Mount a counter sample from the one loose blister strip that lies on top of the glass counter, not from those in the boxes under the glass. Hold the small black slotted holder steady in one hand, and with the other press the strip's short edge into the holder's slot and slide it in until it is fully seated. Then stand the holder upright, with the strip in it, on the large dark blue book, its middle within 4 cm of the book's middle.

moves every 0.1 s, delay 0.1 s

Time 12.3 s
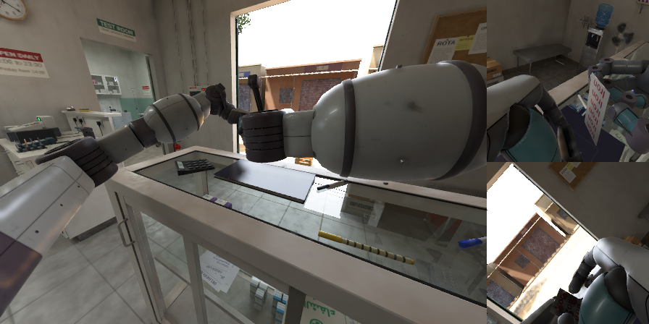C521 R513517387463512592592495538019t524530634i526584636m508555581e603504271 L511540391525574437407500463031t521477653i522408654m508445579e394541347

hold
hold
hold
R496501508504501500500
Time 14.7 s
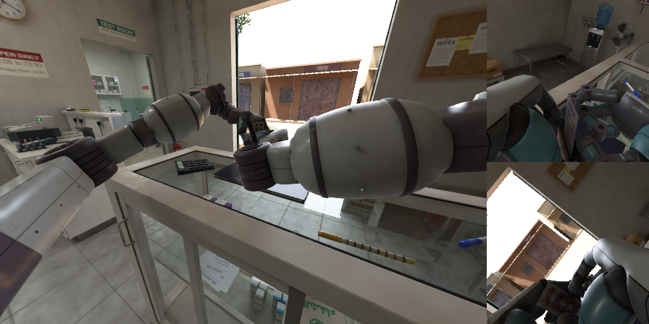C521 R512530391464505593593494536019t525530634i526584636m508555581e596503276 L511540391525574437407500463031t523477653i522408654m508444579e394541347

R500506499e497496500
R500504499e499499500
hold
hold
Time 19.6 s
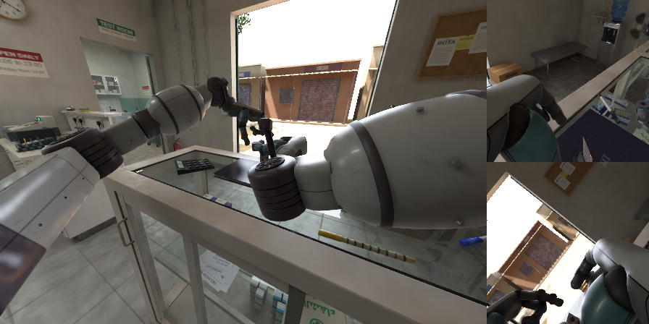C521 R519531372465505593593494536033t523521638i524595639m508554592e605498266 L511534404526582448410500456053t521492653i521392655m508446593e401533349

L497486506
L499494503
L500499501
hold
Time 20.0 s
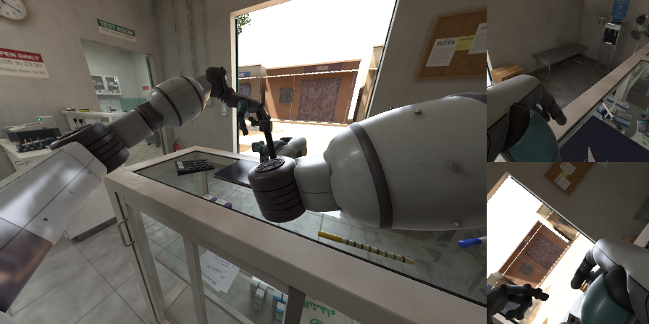C521 R519531372465505593593494536033t523521638i524595639m508554592e606498266 L510529407525582449410500456053t521492653i521392655m508446593e403532350

hold
hold
hold
hold
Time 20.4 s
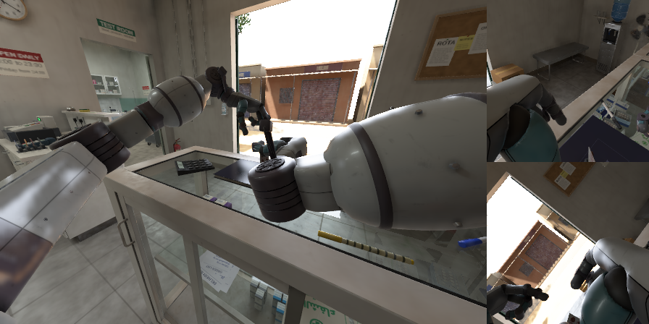C521 R519531372465505593593494536033t523521638i524595639m508554592e606498266 L510529407525582449410500457053t521492653i521392655m508446593e403532350

hold
hold
hold
hold
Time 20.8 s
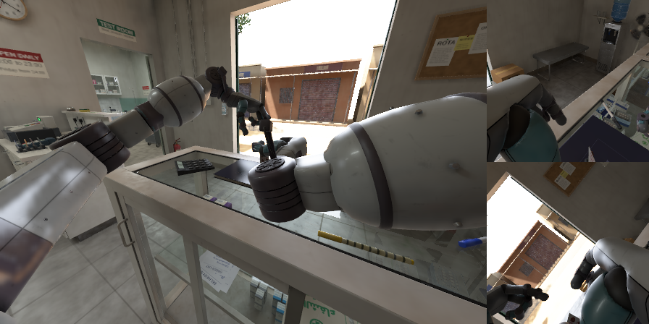C521 R519531372465505593593494536033t523521638i524595639m508554592e606498266 L510529407525582449410500457053t521492653i521392655m508446593e403532350

done
